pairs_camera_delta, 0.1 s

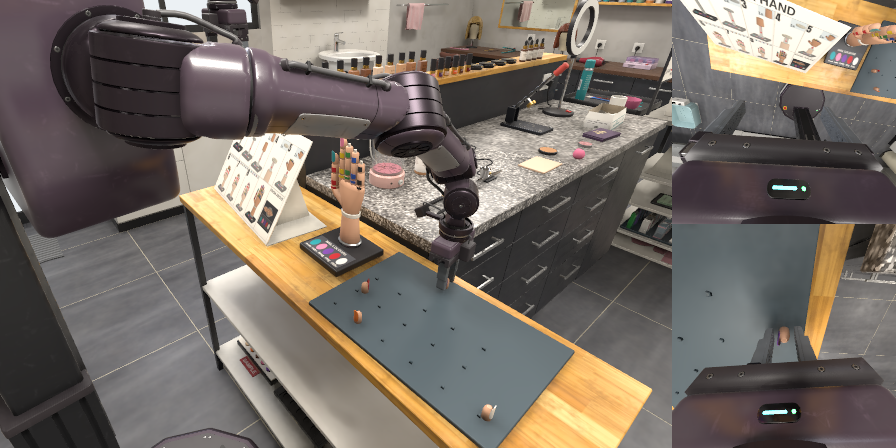R 249 127 909, -1 86 50, 67 -37 65, 29. L -246 -362 928, -1 86 50, 71 36 -61, 110. Base. Camera 1437, 1 -86 -51

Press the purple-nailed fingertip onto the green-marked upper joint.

R: position x=+0 y=+0 z=+1 grip=-29 | L: position x=+0 y=+0 z=+0 | base forward=+0 left=+0 turn_left=+0.0
